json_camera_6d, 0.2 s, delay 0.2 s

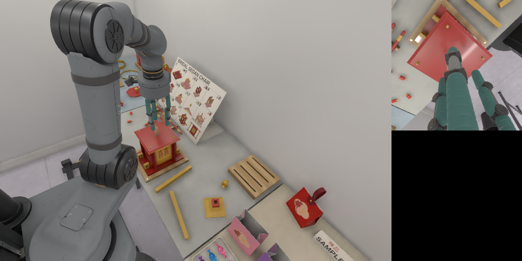R -143 -33 759, -5 71 70, 49 63 -60, 50. Base. Camera 1505, 5 -72 -70
{"arm": {"position": [-0.143, -0.033, 0.759], "rotation": [0.872, -0.310, 0.379, 0.487, 0.632, -0.603], "gripper": 0.050}, "base": [0.000, 0.000, 0.000]}

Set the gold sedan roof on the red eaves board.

{"arm": {"position": [-0.098, -0.009, 0.725], "rotation": [0.973, -0.123, 0.197, 0.226, 0.691, -0.687], "gripper": 0.050}, "base": [0.000, 0.000, 0.000]}
